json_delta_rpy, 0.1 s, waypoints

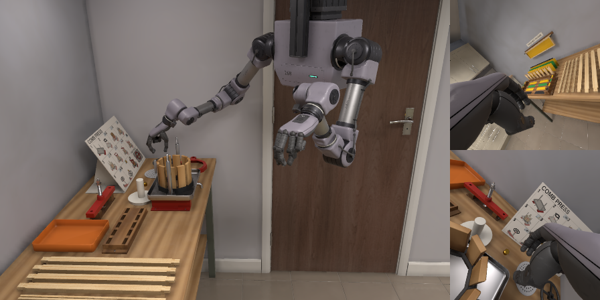R 408 -567 185, -6 -2 -100, 75 -66 -3, 40, tips 15 19 125, 23 74 126, 5 74 125, -11 40 66, -27 38 59. L 509 288 410, 29 6 -95, -96 1 -29, 22, tips 15 -28 124, 22 -66 126, 5 -65 125, -11 -40 66, -27 -37 60. Base. Camera 1259 910 815, -61 -71 -36, -75 66 -3

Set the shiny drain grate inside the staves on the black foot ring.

{"right": {"position": {"x": -9.3, "y": -47.2, "z": -25.2}, "rotation": {"roll": 1.2, "pitch": -0.5, "yaw": 5.0}, "thumb": {"thumb_x": -0.1, "thumb_y": -0.1, "thumb_z": -0.8}, "index": {"index_x": 0.0, "index_y": -0.6, "index_z": 0.1}, "middle": {"middle_x": 0.0, "middle_y": -0.5, "middle_z": 0.0}, "ring": {"ring_x": -0.3, "ring_y": 0.6, "ring_z": -0.5}, "little": {"little_x": -0.3, "little_y": 0.1, "little_z": -0.5}}, "left": {"position": {"x": 0.0, "y": 0.0, "z": -0.1}, "rotation": {"roll": -0.1, "pitch": -0.2, "yaw": -0.4}, "grip": 0.24, "thumb": {"thumb_x": -0.1, "thumb_y": 0.1, "thumb_z": -0.3}, "index": {"index_x": 0.3, "index_y": -0.6, "index_z": 0.1}, "middle": {"middle_x": 0.0, "middle_y": 0.4, "middle_z": 0.0}, "ring": {"ring_x": -0.1, "ring_y": -0.3, "ring_z": -0.3}, "little": {"little_x": -0.1, "little_y": 0.0, "little_z": 0.1}}}
